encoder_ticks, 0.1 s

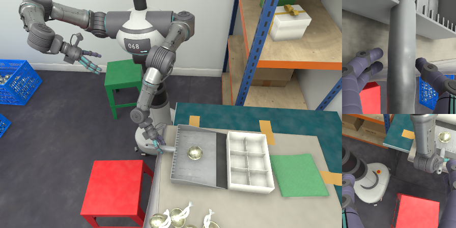R joints 143 40 46 96 -6 -70 3, 303 -82 356, -20 71 -67, 93 36 10, 83, tips 0 -50 96, 8 49 97, -8 49 97. L joints 96 -13 18 68 84 54 104, 448 131 40, 50 53 -69, 81 1 59, 30, tips 0 21 96, 8 -20 97, -8 -20 97. Torso joints 309. Camera 817 271 776, -59 -14 -79, -14 99 -7
3678,2506,2574,3139,1983,1254,2085,83,0,-50,96,8,49,97,-8,49,97,3144,1902,2252,2827,3005,2663,3226,30,0,21,96,8,-20,97,-8,-20,97,309

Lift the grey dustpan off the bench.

3678,2506,2574,3139,1983,1254,2084,83,0,-50,96,8,49,97,-8,49,97,3107,1902,2249,2769,3010,2660,3197,26,0,21,96,8,-14,97,-8,-14,97,309
